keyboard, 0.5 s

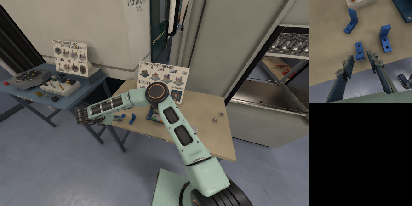R -263 616 429, 20 83 52, 94 -1 -35, 42. Base. Head 17 47. Camera 660, 0 73 69, 100 0 0

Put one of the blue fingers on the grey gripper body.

> x42
